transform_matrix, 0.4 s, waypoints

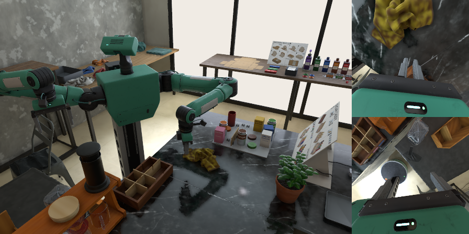R 384 -429 355, 0 0 -100, 0 -100 0, 110. L 536 106 115, 0 0 -100, 93 -37 0, 15. Base. Camera 1383 -400 863, -77 41 -49, 49 87 -3
right matrix: 1.000 0.000 -0.002 0.384 0.000 -1.000 0.002 -0.429 -0.002 -0.002 -1.000 0.355; gripper: 0.110
left matrix: 0.371 0.928 0.001 0.536 0.928 -0.371 0.001 0.106 0.002 0.000 -1.000 0.115; gripper: 0.015
base: 0.000 0.000 0.000

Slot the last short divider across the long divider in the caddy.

right matrix: 1.000 0.000 -0.002 0.384 0.000 -1.000 0.001 -0.429 -0.002 -0.001 -1.000 0.355
left matrix: 0.024 1.000 -0.003 0.512 1.000 -0.024 0.000 0.257 -0.001 -0.003 -1.000 0.120
